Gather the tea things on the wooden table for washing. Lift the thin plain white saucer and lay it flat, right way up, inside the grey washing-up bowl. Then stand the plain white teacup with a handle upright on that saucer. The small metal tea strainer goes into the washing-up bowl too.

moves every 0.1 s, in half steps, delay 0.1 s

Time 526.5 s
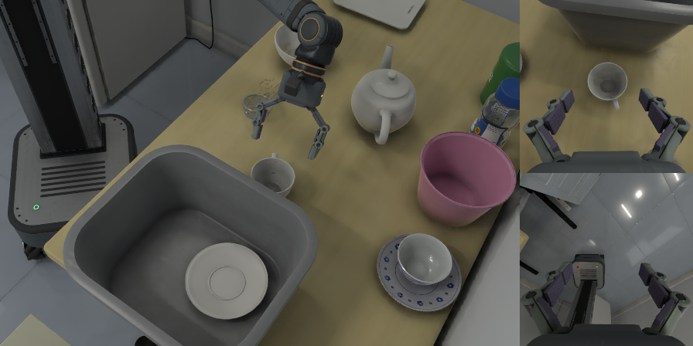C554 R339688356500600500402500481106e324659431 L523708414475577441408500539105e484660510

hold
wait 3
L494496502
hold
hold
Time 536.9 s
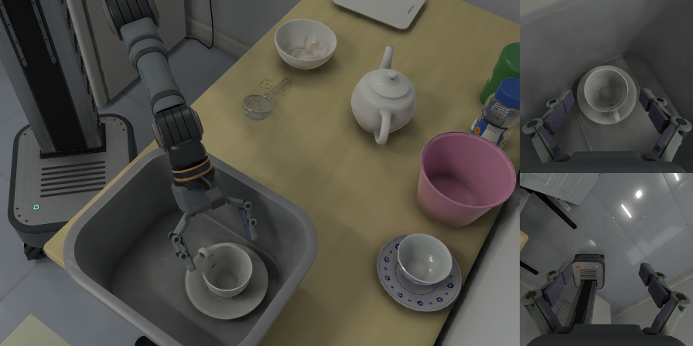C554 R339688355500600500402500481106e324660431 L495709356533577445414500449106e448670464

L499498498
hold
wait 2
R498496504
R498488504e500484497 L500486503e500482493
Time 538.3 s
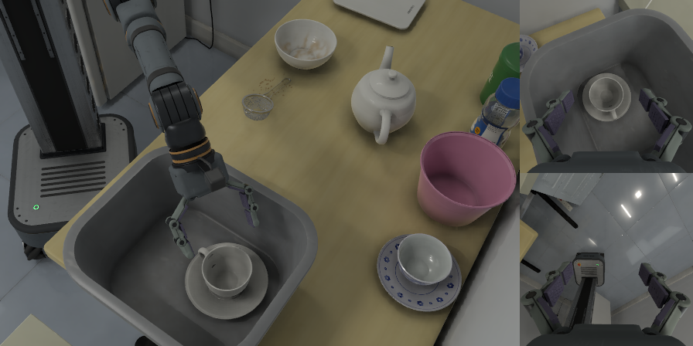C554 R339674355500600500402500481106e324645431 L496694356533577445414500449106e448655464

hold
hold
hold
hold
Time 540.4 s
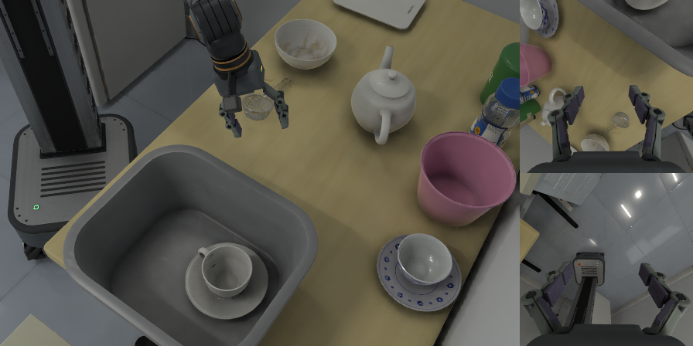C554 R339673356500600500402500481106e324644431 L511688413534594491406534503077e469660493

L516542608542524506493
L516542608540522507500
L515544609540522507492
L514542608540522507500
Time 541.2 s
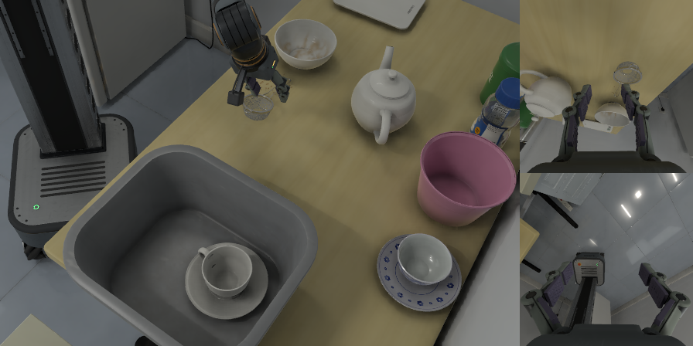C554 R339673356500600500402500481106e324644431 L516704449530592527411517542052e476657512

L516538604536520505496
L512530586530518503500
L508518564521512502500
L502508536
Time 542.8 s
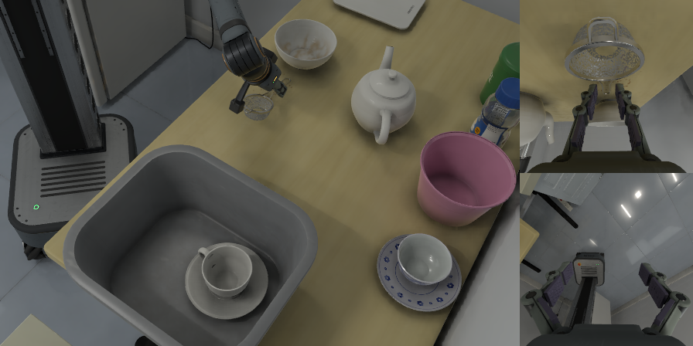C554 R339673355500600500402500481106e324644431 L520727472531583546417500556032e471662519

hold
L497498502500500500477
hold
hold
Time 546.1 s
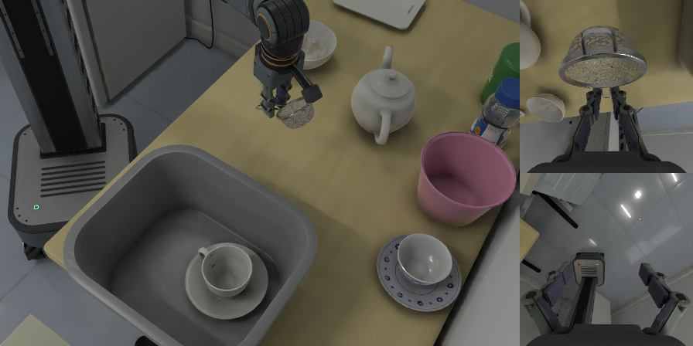C554 R339673355500600500402500481106e324644431 L517690425502599513425510434017e474650487

L457448420484454499500
L451446415484454502500
L443446411485456504500
L435446407486454505500
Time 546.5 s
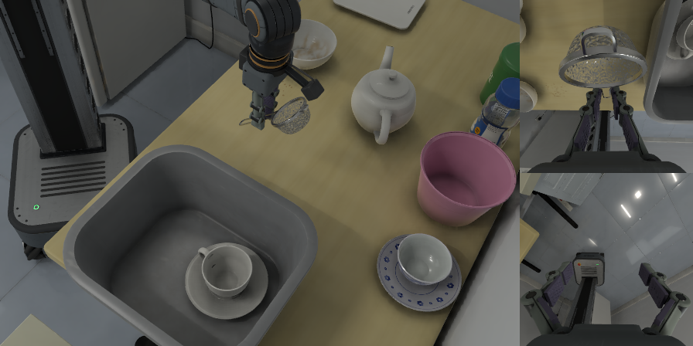C554 R339673355500600500402500481106e324645431 L509680408499600503449502414017e469645474

L429448406489454506500
L429454409489454506500
L431466415489454508500
L435478421489454508500
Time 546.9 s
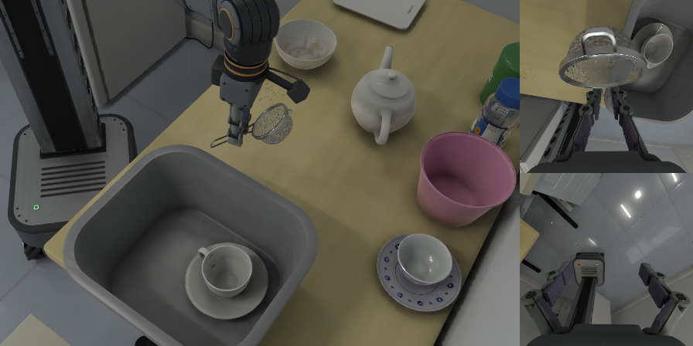C554 R339673355500600500402500481106e324645431 L498673392495600496474495404017e462638463

L440490430488456511500
L446500438488456511500
L450510447490456513500
L452518453491454514500
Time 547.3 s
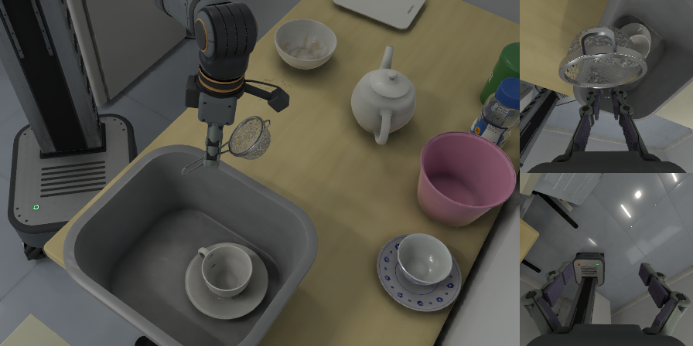C554 R339673355500600500402500481106e324645431 L490672381491599490498490401017e458635458

L456526458491456514500
L461534465489456516500
L463542471490456517500
L466546475490456517500
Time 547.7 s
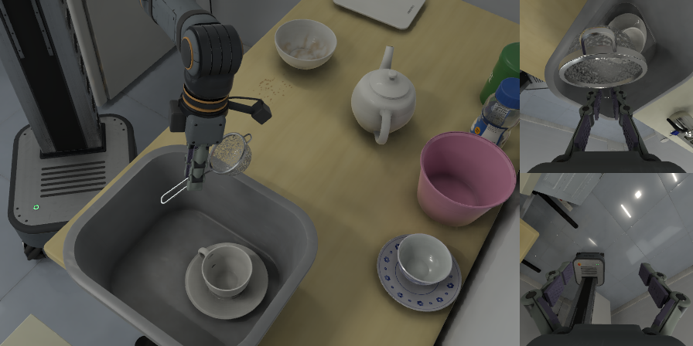C554 R339673355500600500402500481106e324645431 L482678373485597480528485405017e455636457

L469550478490456517500
L471554482490456517500
L474558485492456519500
L473560488492456519500
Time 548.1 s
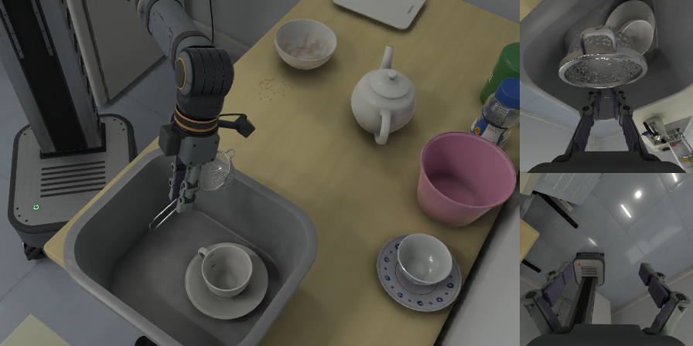C554 R339673355500600500402500481106e324645431 L478686369482594473550485415017e453641458

L476562488492456519500
L477564490492458519500
L477566490490458520500
L476566491490458520500
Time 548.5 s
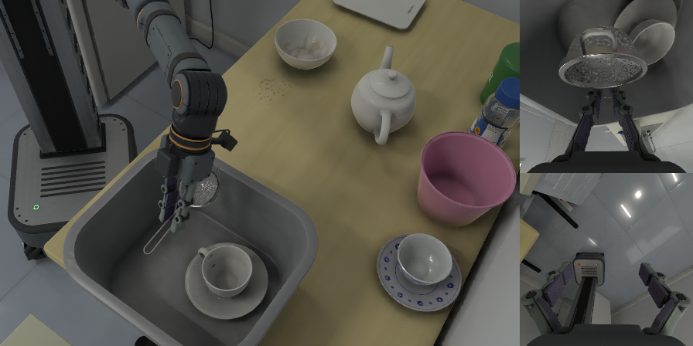C554 R339673355500600500402500481106e324645431 L474697366479591464572489431017e452648461

L474566489490456517500
L476566488490456517500
L477572490490458517500
L478576491492462516500
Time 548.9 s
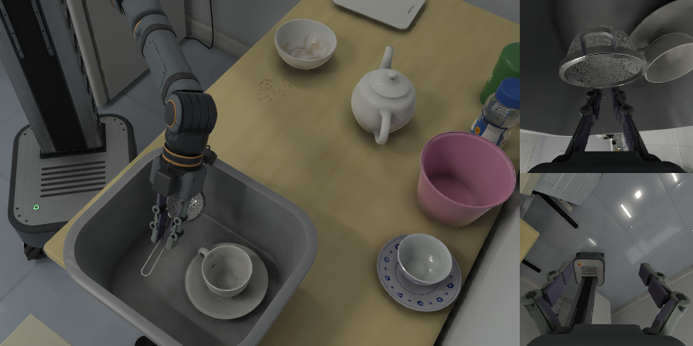C554 R339673355500600500402500481106e324645431 L470709363480586453588494452017e450654465

L482574493494470512500
L488568497496480508500
L494556499
L497542502
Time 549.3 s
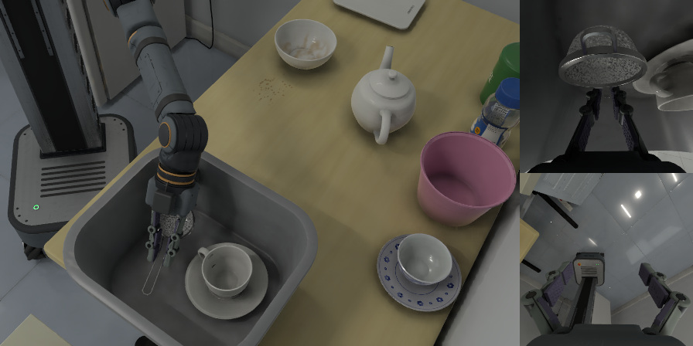C554 R339673355500600500402500481106e324645431 L468722362482583447595500468017e447657466

L498522504
hold
L498498507
hold
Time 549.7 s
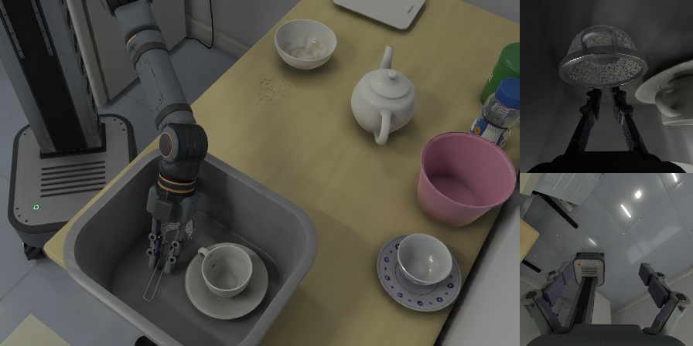C554 R339673355500600500402500481106e324645431 L468727361482583447595500468017e446655463

hold
L498496504500498500517
hold
hold
hold
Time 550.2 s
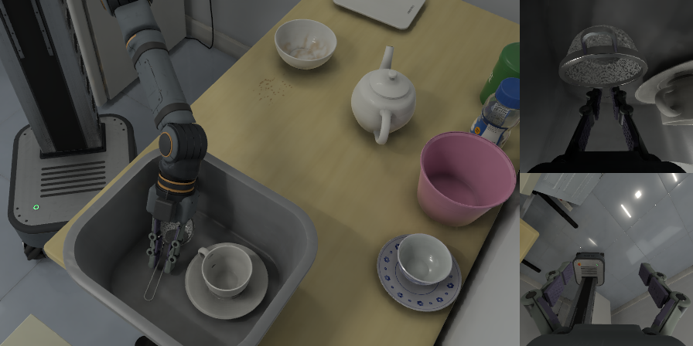C554 R339673355500600500402500481106e324645431 L468727361483583447595500469017e446655464

hold
hold
hold
hold
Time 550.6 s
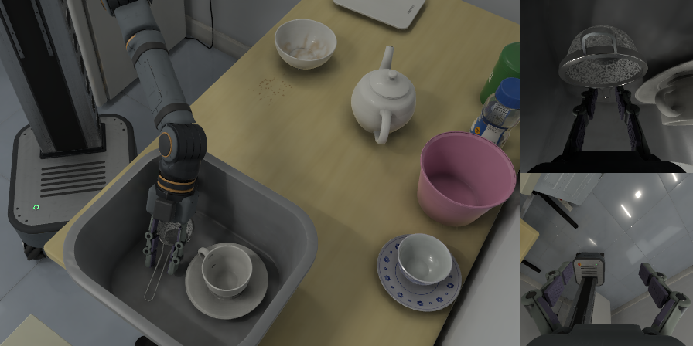C554 R339673355500600500402500481106e324645431 L468727361483583447595500469034e446655464

L499494506
L498482507
L499462508
L499430508
L499400508
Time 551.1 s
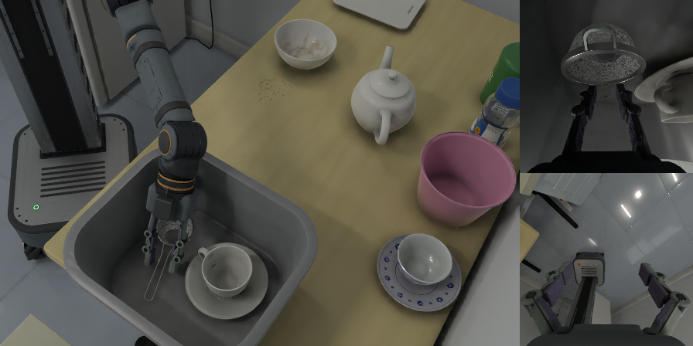C554 R339673355500600500402500481106e324645431 L468725362483583447595500469034e446657465

L498378507
L497368502
L497368500
L496374498
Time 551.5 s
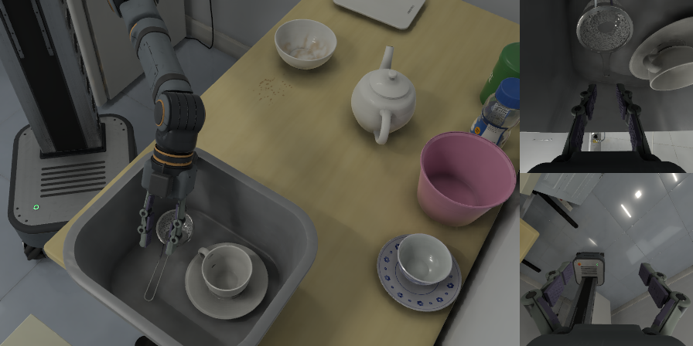C554 R339673356500600500402500481106e324644431 L468704363483583447595500469034e449660470

L497398500
L498426501
L498458501
hold
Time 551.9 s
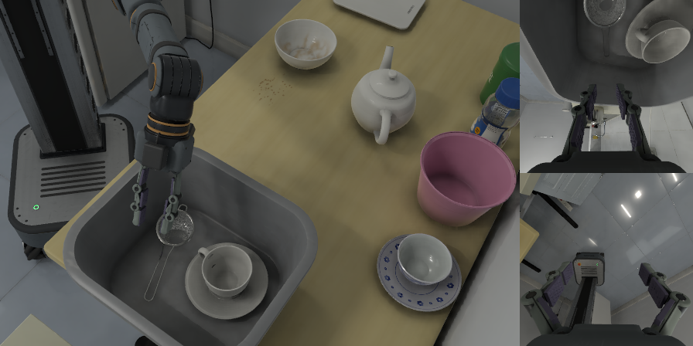C554 R338673355500600500402500481106e324644431 L468689362483583447595500469034e450658468

hold
hold
L498496504
hold
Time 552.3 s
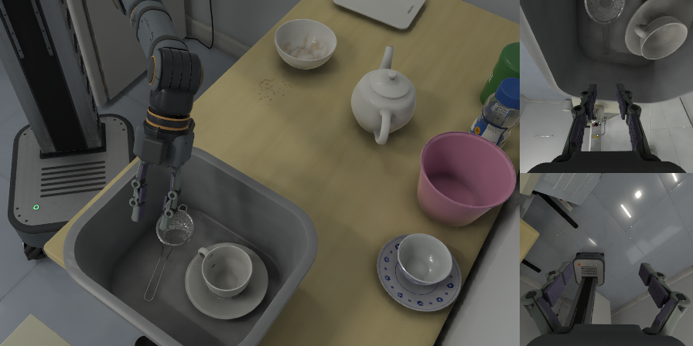C554 R339673355500600500402500481106e324645431 L467687362483583447595500469034e450657468

hold
hold
hold
hold
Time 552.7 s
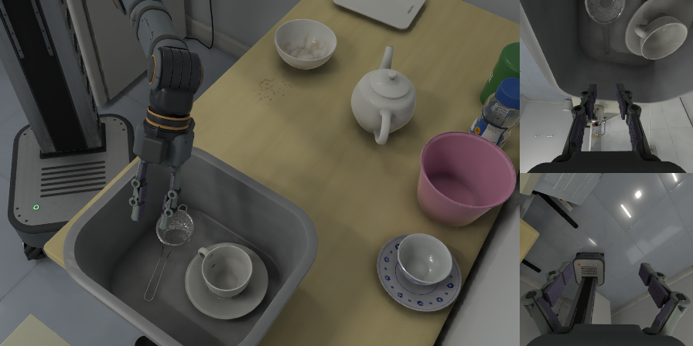C554 R339673355500600500402500481106e324645431 L467687362483583447595500469034e450657468

hold
hold
hold
hold
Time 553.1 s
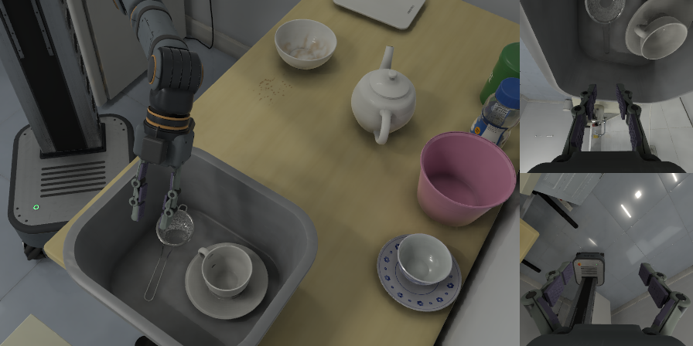C554 R339673355500600500402500481106e324645431 L467687362483583447595500469034e450657468

done
